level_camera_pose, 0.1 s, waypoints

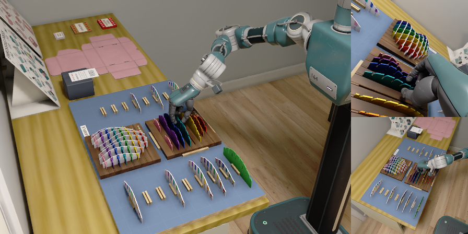R 8 866 1169, -9 99 -5, -95 -10 -30, 6, tips 15 31 124, 15 63 126, 7 42 71, -10 41 62, -22 39 55. Camera 947, 0 59 81, 100 1 0
R502716542491599495405490470006t500500500i500500500m500500500r500500500l500500500

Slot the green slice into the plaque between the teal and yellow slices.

R502713542491599495405490470004i500499500m500501502r500499504l501498503
